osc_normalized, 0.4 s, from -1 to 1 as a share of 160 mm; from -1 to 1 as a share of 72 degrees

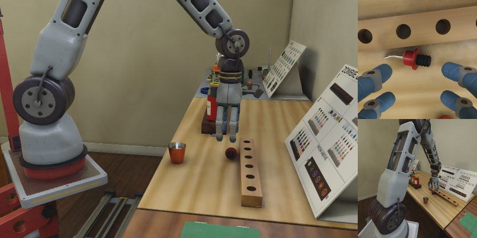R 737 -229 84, 0 0 -100, -77 -64 0, 55, tips 18 -36 147, 18 35 147, -18 35 147, -18 -35 147. Base. Camera 148 -830 400, 54 78 -31, 82 -57 -1

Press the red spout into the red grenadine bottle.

[-0.019, 0.045, -0.241, -0.106, -0.085, -0.079, 0.12, 0.000, 0.000, 0.000, 0.000, 0.000, 0.000, 0.000, 0.000, 0.000, 0.000, 0.000, 0.000, 0.000, 0.000, 0.000]
